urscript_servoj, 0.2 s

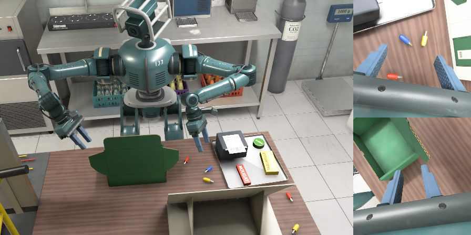R joints 113 53 -101 82 123 -75 -40, 545 -239 232, 19 50 -85, 93 -37 -1, 32. L joints 105 49 -101 116 -110 91 -45, 485 238 133, 40 27 -87, 87 -42 27, 81. Torso joints 367. Base. Camera 1486 67 1132, -77 4 -64, 6 100 0
servoj([1.9661, 0.9324, -1.7588, 1.4370, 2.1486, -1.3043, -0.7041]) # right
rq_move(182) # right
servoj([1.8271, 0.8468, -1.7652, 2.0303, -1.9186, 1.5967, -0.7892]) # left
rq_move(66) # left
set_torso([0.367])
set_base([0.000, 0.000, 0.0000])

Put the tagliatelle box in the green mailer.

servoj([1.9012, 0.7776, -1.7191, 1.1344, 2.2310, -1.4764, -1.0448]) # right
servoj([1.8153, 0.9033, -1.7634, 1.9821, -1.9038, 1.6191, -0.6705]) # left
